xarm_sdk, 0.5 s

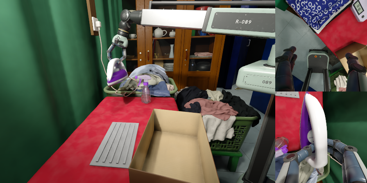R 378 -861 293, 26 -26 -93, 65 -66 37, 24, tips 0 -22 145, 12 20 146, -12 20 147. L 669 -40 281, 0 0 -100, 0 -100 0, 126, tips 0 75 145, 12 -74 147, -12 -74 147. Camera 774 -126 386, -57 -75 -34, -79 61 -4
right.set_servo_cartesian([378.5, -861.0, 293.3, 158.1, 0.0, 44.8])
right.set_gripper_position(163)
right.move_thumb(0.0, -21.6, 145.2)
right.move_index(11.5, 19.8, 146.1)
right.move_middle(-11.5, 19.7, 146.5)
left.set_servo_cartesian([668.6, -40.3, 281.4, -180.0, -0.1, 0.1])
left.set_gripper_position(850)
left.move_thumb(0.0, 75.2, 145.4)
left.move_index(11.5, -74.1, 146.5)
left.move_middle(-11.5, -74.1, 146.5)

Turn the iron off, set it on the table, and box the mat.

right.set_servo_cartesian([388.8, -850.1, 176.4, 158.0, 0.2, 44.8])
right.set_gripper_position(64)
right.move_thumb(0.0, -0.3, 137.0)
right.move_index(11.5, 5.2, 140.9)
right.move_middle(-11.5, 4.1, 140.8)
left.set_servo_cartesian([668.5, -40.2, 281.3, -180.0, -0.1, 0.0])
